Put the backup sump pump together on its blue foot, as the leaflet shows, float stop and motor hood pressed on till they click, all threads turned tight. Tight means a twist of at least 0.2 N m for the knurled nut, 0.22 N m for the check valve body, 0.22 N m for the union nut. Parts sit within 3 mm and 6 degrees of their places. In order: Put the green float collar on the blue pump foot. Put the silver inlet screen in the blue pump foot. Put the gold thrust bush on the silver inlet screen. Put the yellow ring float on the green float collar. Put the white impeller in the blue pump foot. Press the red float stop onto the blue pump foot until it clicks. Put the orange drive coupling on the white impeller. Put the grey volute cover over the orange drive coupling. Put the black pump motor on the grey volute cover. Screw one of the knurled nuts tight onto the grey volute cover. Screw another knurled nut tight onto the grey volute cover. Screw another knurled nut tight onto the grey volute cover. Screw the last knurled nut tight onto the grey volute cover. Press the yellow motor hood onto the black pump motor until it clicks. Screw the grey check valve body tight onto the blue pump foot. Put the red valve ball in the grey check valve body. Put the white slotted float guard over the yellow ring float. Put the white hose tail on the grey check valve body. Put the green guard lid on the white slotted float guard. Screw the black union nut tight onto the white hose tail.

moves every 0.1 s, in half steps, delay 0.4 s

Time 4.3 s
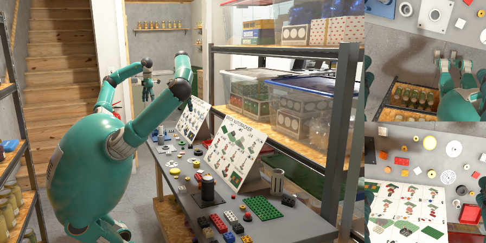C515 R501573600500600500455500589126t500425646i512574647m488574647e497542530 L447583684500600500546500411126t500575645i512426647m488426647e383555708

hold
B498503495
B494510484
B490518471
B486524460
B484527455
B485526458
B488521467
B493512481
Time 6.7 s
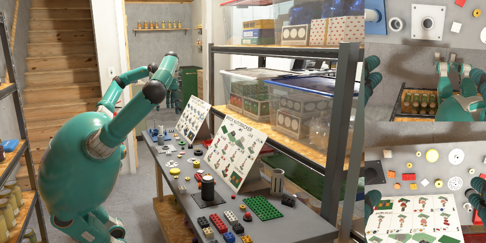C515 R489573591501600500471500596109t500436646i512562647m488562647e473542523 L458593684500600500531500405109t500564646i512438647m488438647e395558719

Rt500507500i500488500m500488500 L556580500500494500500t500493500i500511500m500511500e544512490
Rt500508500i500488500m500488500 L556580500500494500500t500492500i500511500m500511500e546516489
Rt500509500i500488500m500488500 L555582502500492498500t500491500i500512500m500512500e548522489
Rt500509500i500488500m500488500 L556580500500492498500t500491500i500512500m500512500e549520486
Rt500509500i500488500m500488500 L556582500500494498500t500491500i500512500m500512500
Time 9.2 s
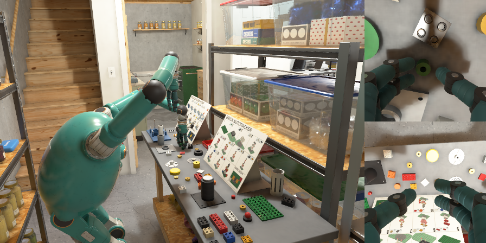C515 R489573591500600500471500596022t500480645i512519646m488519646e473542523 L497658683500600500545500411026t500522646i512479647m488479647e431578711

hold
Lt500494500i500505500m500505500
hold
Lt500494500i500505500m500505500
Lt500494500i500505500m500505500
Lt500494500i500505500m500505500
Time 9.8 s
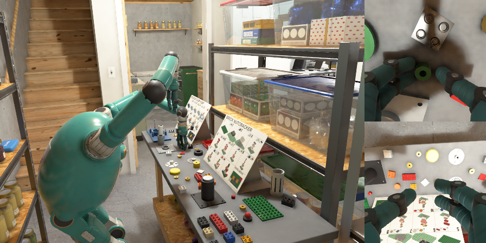C515 R489573591500600500471500596022t500480645i512519646m488519646e473542523 L497660683500600500545500411025t500522646i512479647m488479647e431579711

Lt500499500i500505500m500505500
Lt500496498i500502499m500502499
Lt500492496i500505497m500504497
Lt500488495i500507497m500506497
Lt500488495i500509497m500507497
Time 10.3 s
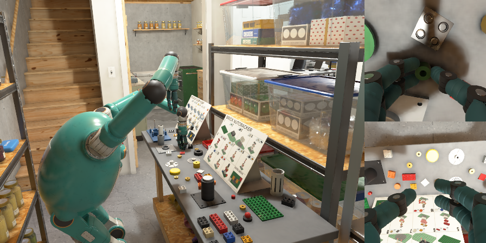C515 R489573591500600500471500596022t500480645i512519646m488519646e473542523 L497660683500600500545500411012t500514646i512485647m488486647e431579711

L500492502t500490496i500509497
L497476505i500510496
L491460520e479478509
L478452546e460474521
L466450570e449482530
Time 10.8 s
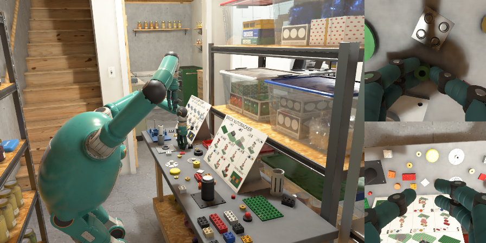C515 R489573591500600500471500596022t500480645i512519646m488519646e473542523 L497660683500600500545500411009t500512645i512485647m488487646e431579711

L460454585e435486535
L459454591498500501500e434488533
L454456592e437494529
L456456594e440494524
L456458594
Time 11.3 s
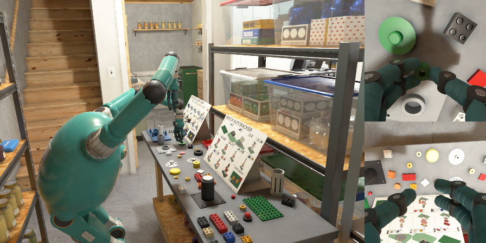C515 R489573591500600500471500596022t500480645i512519646m488519646e473542523 L492649695500600500545500411009t500513645i512485647m488487646e423574715

L456458592
L454462592
L451470595
L449478596
L446486598
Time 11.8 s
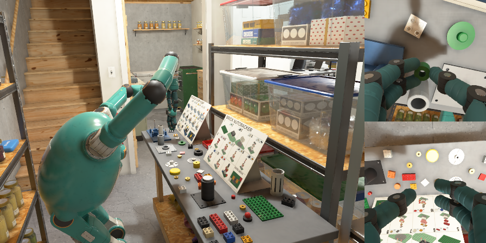C515 R489573591500600500471500596022t500480645i512519646m488519646e473542523 L479637720500600499545499411009t500513645i512485647m488488646e406572723

L444492597e467502506
L443496595m500504499
L443496593
L443500595
L442498597502498500500
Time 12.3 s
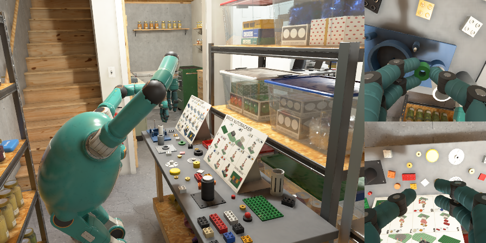C515 R489573591500600500471500596022t500480645i512519646m488519646e473542523 L465630747500600499545499411009t500513645i512485647m488488646e394574726

L446500590
L454502575
L467510556
L481520532
L492518515
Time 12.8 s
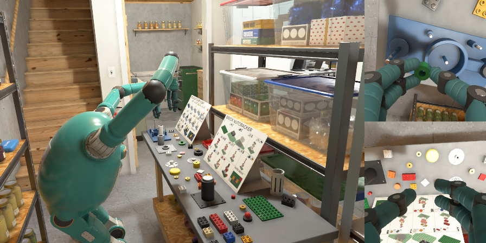C515 R489573591500600500471500596022t500480645i512519646m488519646e473542523 L449630772500600499546499411009t500513645i512485647m488487646e389576727

L497510505
hold
hold
hold
L502500499502500500500
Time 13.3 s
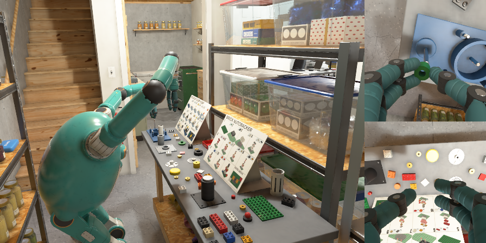C515 R489573591500600500471500596022t500480645i512519646m488519646e473541523 L443633783500600499546499411009t500513645i512485647m488487646e392579728

L503504495504500501500
L506508493506500501500
L504508493506500501500
L503506497
L502506500
L500508500
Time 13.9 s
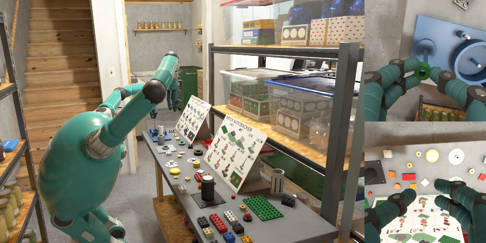C515 R489573591500600500471500596022t500480645i512519646m488519646e473541523 L443634782499600502546502411009t500513645i512485647m488487646e391578728

L500508498
L500508500
L500506500
L500504500
hold
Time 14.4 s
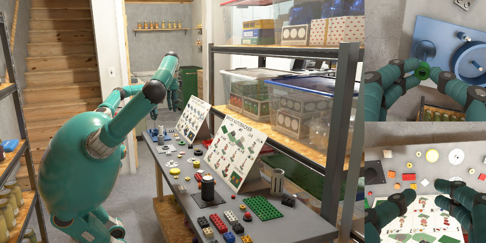C515 R489573591500600500471500596022t500480645i512519646m488519646e473541523 L444636782499600504546504411009t500513645i512485647m488487646e390579728

hold
L500500500500500498500
L498502500
L498512500500500498500
L500524500
L500538500i500511495
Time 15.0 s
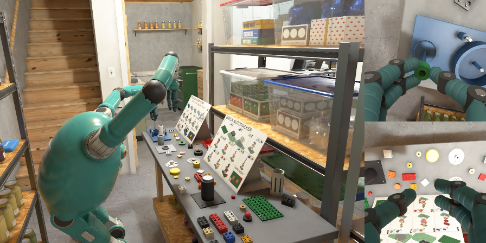C515 R489573591500600500471500596022t500480645i512519646m488519646e473541523 L444637782499600504546504411009t500513645i512485647m488487646e390579728

L500546500
L500548500e508504502
L500546500
L502538500
L500532500
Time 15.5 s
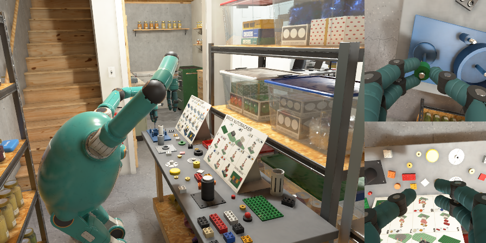C515 R489573591500600500471500596022t500480645i512519646m488519646e473541523 L443642782500600504546504411009t500513645i512486646m488487646e388580729

L500522500
L500512500
L500506500
hold
hold
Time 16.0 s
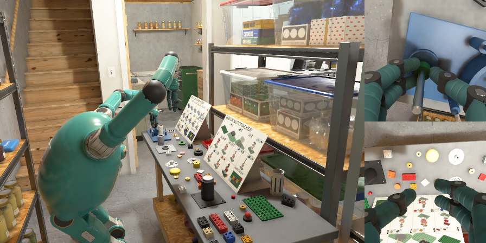C515 R489573591500600500471500596022t500480645i512519646m488519646e473542523 L444654782500600504546503411009t500513645i512486646m488487646e390582729

Lt500493497i500508497m500504498
Lt500498499i500503499m500501499
Lt500501500i500499500m500499500
Lt500502500i500498500m500498500
Lt500504500i500497500m500497500
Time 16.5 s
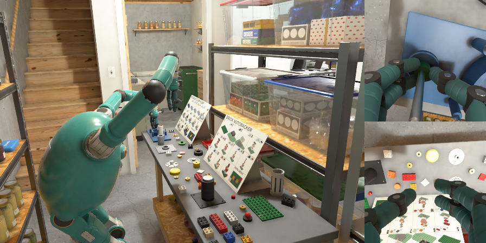C515 R489573591501600500471500596022t500480645i512519646m488519646e473541523 L444655782500600504546503411009t500512645i512485646m488487646e390582729

Lt500505500i500497499m500496500
hold
Lt500504501i500499500
L500498500t500504501i500501500
L500490500i500501501
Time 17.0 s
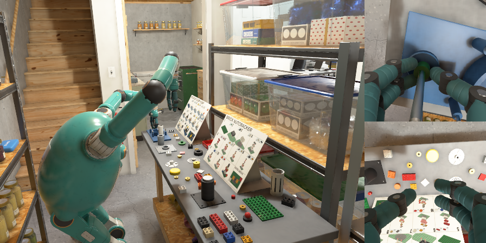C515 R489573591500600500471500596022t500480645i512519646m488519646e473542523 L444655782500600504546503411014t500514645i512482646m488484646e390582729

L500478500
L500466500
L500460500m500499500
L500464500
L500476500i500499500
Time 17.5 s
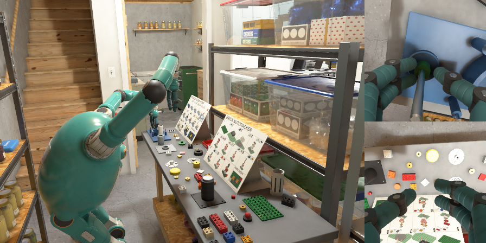C515 R489573591500600500471500596022t500480645i512519646m488519646e473542523 L444654782500600504546503411021t500520645i512481646m488482646e390582729

L500488500
hold
hold
hold
Lt500503501i500497501m500497501
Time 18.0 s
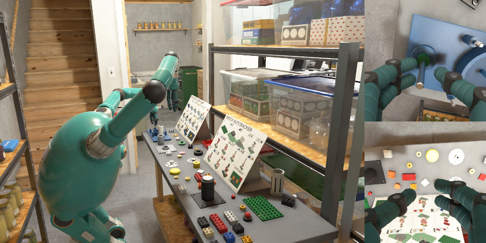C515 R489573591500600500471500596022t500480645i512519646m488519646e473541523 L444645782500600504546503411022t500520645i512481647m488481646e389580729

Lt500516505i500485504m500484505
Lt500534505i500468504m500469504
Lt500547500i500455500m500455500
Lt500538497i500463497m500463497
Lt500522495i500473495m500473495
Lt500511497
Lt500505498
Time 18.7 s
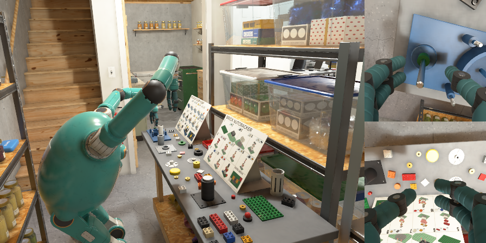C515 R489573591500600500471500596022t500480645i512519646m488519646e473541523 L444645782500600504546503411065t500542651i512460651m488461651e389580729

Lt500504499
Lt500501499m500499500
L500486500t500492499i500508500m500509500
L502460499t500488500i500512500m500513500
L511440480500498500500t500489500i500511500m500512500
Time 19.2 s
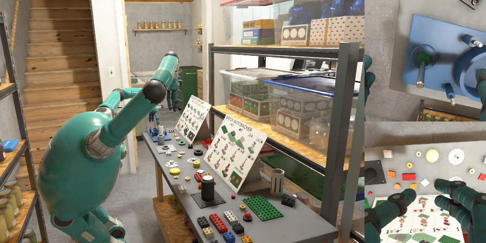C515 R489573591500600500471500596022t500480645i512519646m488519646e473541523 L444645782500600504546503411126t500574646i512426647m488427646e389580729

L526436453500496500500t500491500i500510500m500511500
L539452429500496500500t500493500i500511500m500512500
L549476413498494500500t500494500i500511500m500512500
L553494406498494500500t500494500i500511500m500512500
L551500406498496501500t500493499i500511498m500512494e512488495
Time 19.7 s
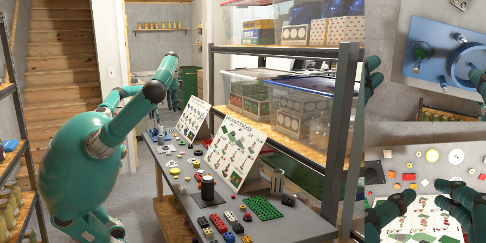C515 R489573591500600500471500596022t500480645i512519646m488519646e473541523 L445636779500600504547503412108t500563646i512438647m488439647e388578728

L551502406498496501500t500493499i500511494m500512490
L553502404498494500500t500492500i500512489m500513485
L553504404498494500500t500491498i500512486m500511489
L551504406498494500500t500491494i500511489m500510493
L551502406t500491491i500510494m500510498e540486488
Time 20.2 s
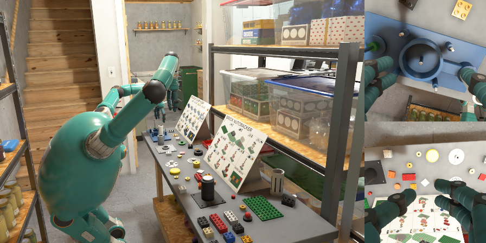C515 R489573591500600500471500596022t500480645i512519646m488519646e473542523 L458631755500600503551503414079t500553646i512455646m488458644e388575727

L551502404498496500500t500490487i500510498m500506499e547486485
L551502404498494500500t500489489i500506499m500505500e552486482
L551506406498494500500t500491493i500505500e555488479
L549510405498496500500t500493497e555490477
L545516404498496500500t500494500e556494475
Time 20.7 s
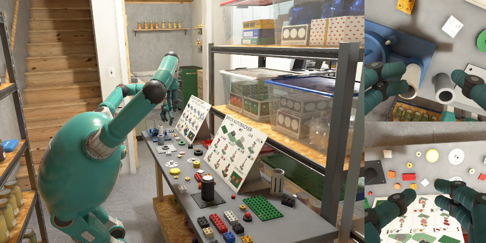C515 R489573591500600500471500596022t500480645i512519646m488519646e473542523 L473632729500600503555503417048t500539639i512472631m488475631e397572725

L543520404498494500500t500495500e559496472
L541524405t500495499i500501499m500501499e560498468
L541526403499496498500t500495499i500502499m500503499
L541528403499494498500t500500499i500501500m500501500
L539528405498494500500t500499499i500502499m500502499
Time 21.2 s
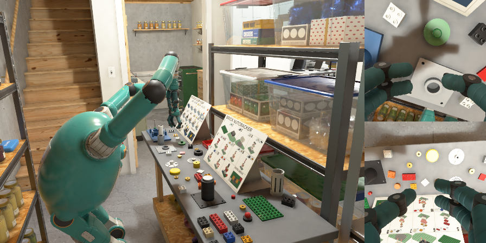C515 R489573591500600500471500596022t500480645i512519646m488519646e473541523 L486635702499600502559502420031t500526630i512479631m488478631e412569719

L539530405500496500500t500501501i500499501m500499501
L539530405498496500500t500500501i500499500e561506445
L539528405498494500500
L539528405499494498500i500499500m500499500
L539530403500496498500
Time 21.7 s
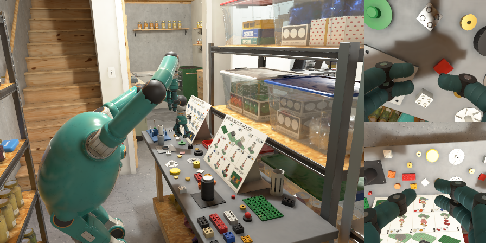C515 R489573591501600500471500596022t500480645i512519646m488519646e473542523 L497642676499600501563501423025t500522628i512480630m488480630e429570709

L537526410
L532522422498498500500
L523518440
L517514457
L510508476
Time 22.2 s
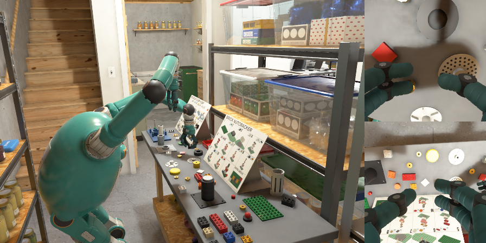C515 R489573591500600500471500596022t500480645i512519646m488519646e473542523 L508650650500600501566501425027t500523629i512479630m488479631e446574692

L504504491
hold
hold
L499506498
L496512493
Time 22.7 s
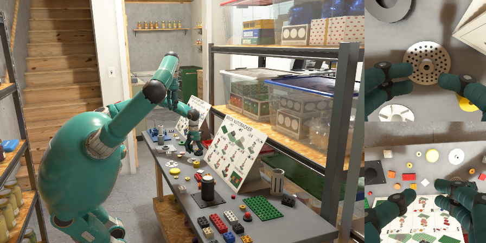C515 R489573591501600500471500596022t500480645i512519646m488519646e473542523 L513654637500600500567500426027t500523629i512479630m488479631e454579681

L496522493502500499500e504502493
L499528498e504504493
L500528498
L500524500
L500518500
L500512500
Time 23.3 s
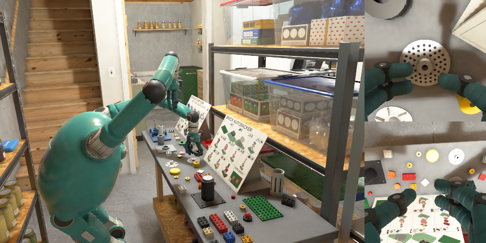C515 R489573591501600500471500596022t500480645i512519646m488519646e473542523 L513657636500600500567500426027t500523629i512479630m488479631e455579680

hold
hold
hold
L500500500
L500502500
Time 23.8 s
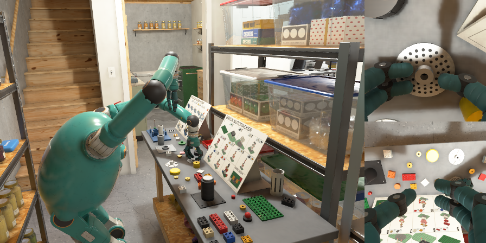C515 R489573591500600500471500596022t500480645i512519646m488519646e473542523 L513663636500600501567500426027t500523629i512479630m488479631e456582679

L500504500
L498506500
L500506500
L500504500
L500504500
L500506500
hold
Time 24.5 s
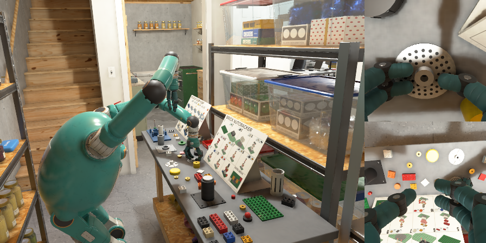C515 R489573591500600500471500596022t500480645i512519646m488519646e473542523 L513664636501600501567500426027t500523629i512479630m488479631e456582679

L500500500
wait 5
Lt500496500i500504500m500504500
Lt500495500i500505500m500505500
hold
Lt500497500i500505500m500505500
Lt500497500i500505500m500505500
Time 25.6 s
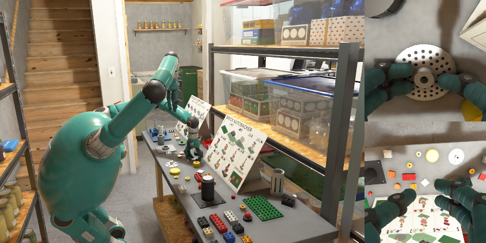C515 R489573591500600500471500596022t500480645i512519646m488519646e473542523 L513664636501600501567500426027t500523629i512479630m488479630e456583679

Li500505500m500505500
Lt500501500i500500499m500501500
Lt500499499i500501499m500501499
Lt500498498i500502498
L500496500t500496498i500503499m500503499
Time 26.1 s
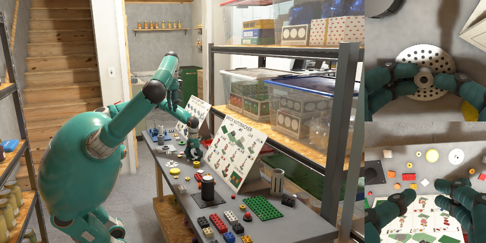C515 R489573591501600500471500596022t500480645i512519646m488519646e473542523 L513664636501600501567500426015t500517629i512485631m488485631e456583679

L500490500
L500484500t500497499
L500478500i500503499
L497472505
L492468515
L480466540
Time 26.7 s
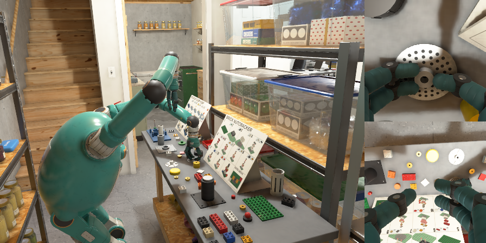C515 R489573591500600500471500596022t500480645i512519646m488519646e473542523 L513663636501600501567500426014t500517629i512486631m488486631e456582679

L468464568
L458464584
L454466592
L454466593500500502500
L454466593e434478566
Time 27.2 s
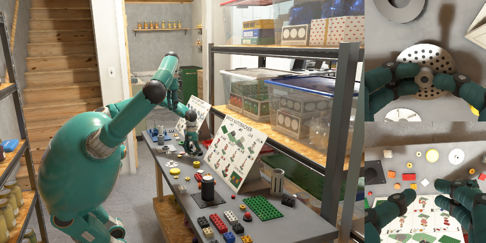C515 R489573591500600500471500596022t500480645i512519646m488519646e473542523 L510655642501600501567500426014t500517629i512486631m488486631e452577684

L452466593e429478560
L452468593e428488558
L454468593500500502500e429494552
L453468595e429494546
L453472595e428498542
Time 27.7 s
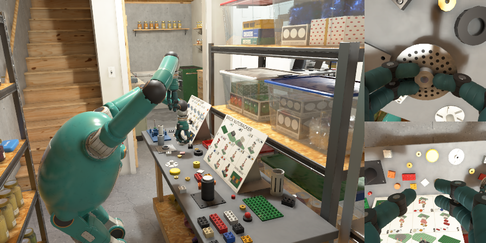C515 R489573591500600500471500596022t500480645i512519646m488519646e473542523 L497645667501600500567500426014t500517629i512486631m488486631e436571704

L453472595e427502537
L453476595e430504532
L451480597e431506528
L451482597
L451484597
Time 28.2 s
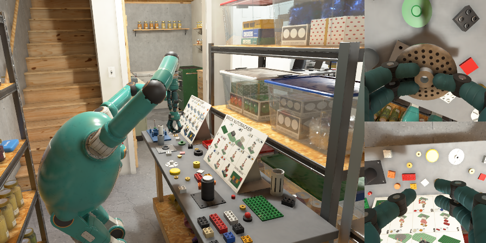C515 R489573591500600500471500596022t500480645i512519646m488519646e473542523 L484637693500600500567500426014t500517629i512486631m488486631e415569718

L453482597
L453482597
L450484599
L451486597500500502500
L453490597
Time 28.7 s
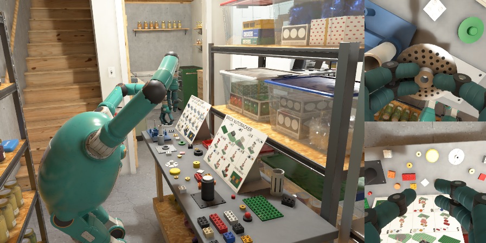C515 R489573591500600500471500596022t500480645i512519646m488519646e473542523 L470631720501600500567499426014t500517629i512486631m488486631e396571725

L453502595
L460536578
L471570557t500498500m500503498
L486582530
L496576509e502504500
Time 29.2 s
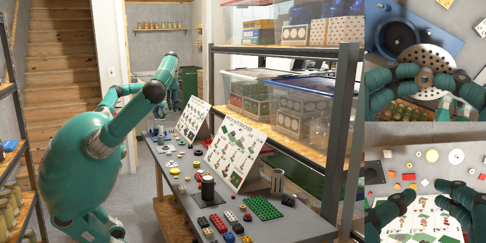C515 R489573591500600500471500596022t500480645i512519646m488519646e473542523 L457628746500600499567499426014t500517629i512486631m488486631e385574727

L500558500
L500536498
L498520500
hold
hold
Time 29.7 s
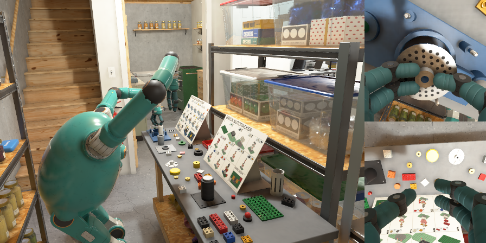C515 R489573591500600500471500596022t500480645i512519646m488519646e473542523 L451646757500600499567500426014t500517630i512486631m488486631e383578728

hold
L500500500502500499500
L500500502505500497500
L500502500
L500506500
L500508500
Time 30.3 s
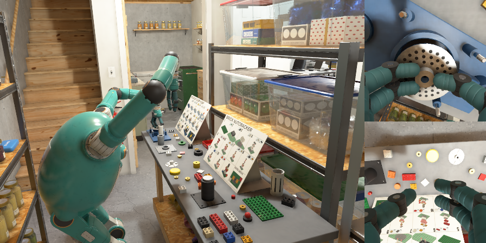C515 R489573591500600500471500596022t500480645i512519646m488519646e473542523 L451650757500600500567500426014t500517630i512486631m488486630e383578728

L500510502
L500510500
L500510500
L500510500
L500510500
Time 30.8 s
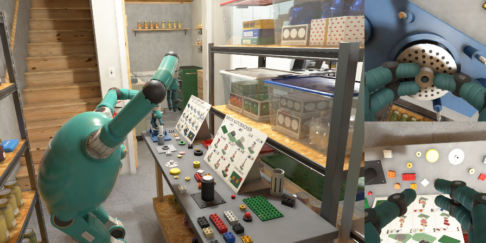C515 R489573591500600500471500596022t500480645i512519646m488519646e473542523 L451651757501600502567501426014t500517630i512486631m488486630e382578728

L500510500
L500510500
L500508500
hold
hold
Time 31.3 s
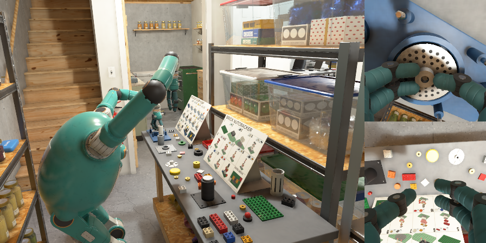C515 R489573591500600500471500596022t500480645i512519646m488519646e473542523 L451654757501600502567501426014t500517630i512486631m488486630e383579729

Lt500498499m500502499
Lt500499500i500501500m500501500
Lt500501500i500499500m500499500
Lt500503500i500498500m500498500
Lt500504500i500496500m500496500
hold
Lt500503500
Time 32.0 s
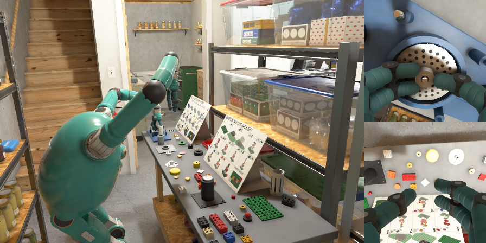C515 R489573591500600500471500596022t500480645i512519646m488519646e473542523 L451655757501600502567500426014t500517630i512486631m488486631e383579729

hold
Lt500502500
hold
hold
hold
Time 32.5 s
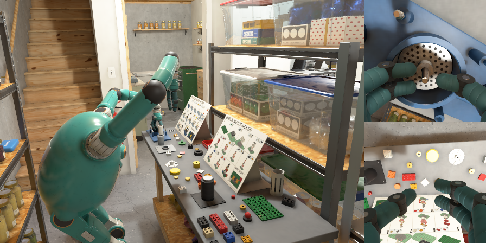C515 R489573591500600500471500596022t500480645i512519646m488519646e473542523 L451655757501600502567500426023t500522629i512482631m488482631e383579729

R516518485 L500484500t500503501i500497500m500497500
R533540469 L500466500
R549558455500498500500 L500440498500494500500t500500501
R557568446 L501418496500486500500t500498500
R560574443500498500500e511540449 L503406486500482500500
R560574443500496500500e506538452 L508410469500482500500t500499499
R562574443e507540456 L513438439500482500500
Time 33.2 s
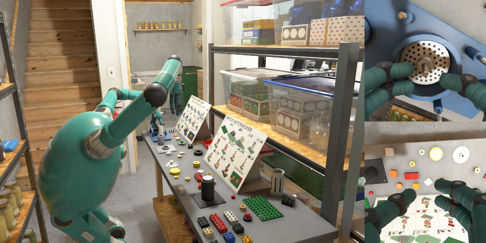C515 R493579587501600500471500596022t500480645i512519646m488519646e474544520 L451650757501600502567500426028t500525630i512479631m488480631e382578728

R562574441500498500500e506542460 L518472412500482502500
R562574443500496500500e503538464 L522498398500482502500
R562574443e503536470 L522512396500482500500
R561572445500498498500 L522516398498482500500
R560574443500498500500 L520520398498482501500
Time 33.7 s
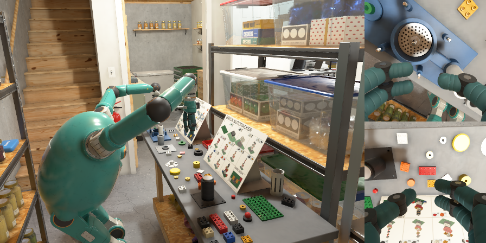C515 R510599571500600500469500595022t500480645i512519646m488519646e477555507 L453629747502600502579500438027t500523629i512479631m488479631e380576728

R562574443500496500500 L520520396498482500500
R562574443 L522518396498482500500e541484492
R562572443500498498500 L522518396498482500500e546480489
R562572443500498498500 L522518398498482500500e553482487
R562574443500498498500 L520518398498482501500e560484484
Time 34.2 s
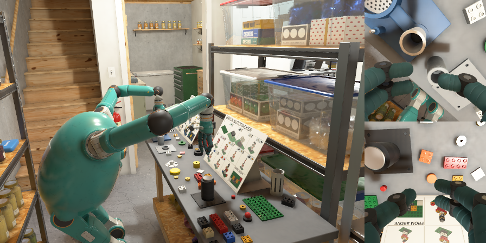C515 R527619556499600500466500594022t500480645i512519646m488519646e479566499 L459633719500600502588501452027t500523629i512479631m488479631e384574727

R559572445500496498500 L520516398498482500500e565486479
R554564450 L522518396500482500500e571482473
R546554458 L522518396500482500500
R532538471 L522516398498482500500
R521526481 L520518398498482500500
